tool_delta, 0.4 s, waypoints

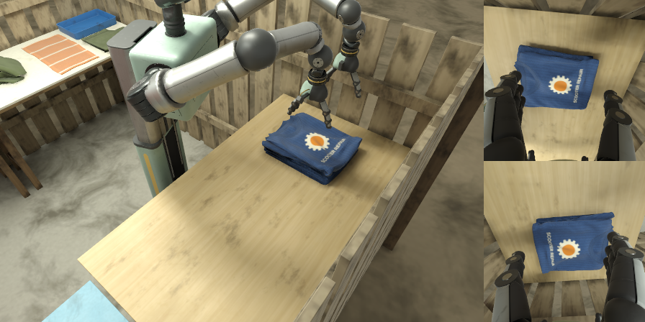R 233 771 959, 0 100 0, -77 0 64, 126, tips 0 -75 145, 23 74 147, 0 74 147, -23 74 147. L 378 769 1134, 0 100 0, 77 0 -64, 126, tips 0 76 145, 23 -74 147, 0 -74 147, -23 -74 147. Base. Camera 1056, -1 72 69, 100 2 0

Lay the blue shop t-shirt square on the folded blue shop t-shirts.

R500506490500501500499t500500500i500500500m500500500r500500500 L500494491499500501500t500500500i500501500m500500500r500500500 B499500500
